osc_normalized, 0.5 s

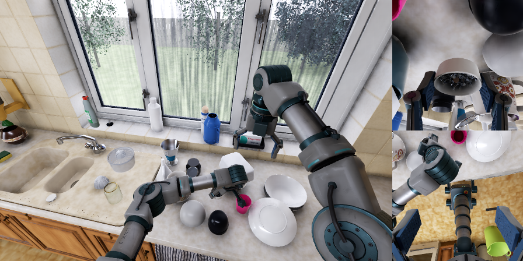R 522 25 465, 0 0 -100, 0 -100 0, 96. L 602 138 110, 23 35 -91, -85 52 -2, 59. Base. Camera 78 34 832, 76 30 -58, 37 -93 0

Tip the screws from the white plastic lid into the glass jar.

[0.000, 0.000, 0.000, 0.000, 0.000, 0.000, -1.00, -0.285, 0.511, 0.290, -0.003, 0.013, 0.569, -0.01, 0.000, 0.000, 0.000]
